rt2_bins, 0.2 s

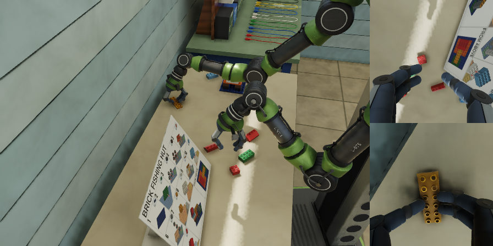R 670 -430 747, 0 0 -100, -88 -48 0, 18, tips 0 -18 131, 12 17 131, -12 17 131. L 455 50 920, -1 0 -100, 100 1 -1, 35, tips 0 27 145, 12 -25 147, -12 -25 147. Base. Camera 575 803 1724, 3 -74 -67, -100 -1 -4

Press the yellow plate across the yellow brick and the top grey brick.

0 128 128 128 128 128 128 249 128 132 126 128 125 127 128 125 127 128 128 128 128 128 128 185 128 128 128 128 128 128 128 128 128 128 128 128
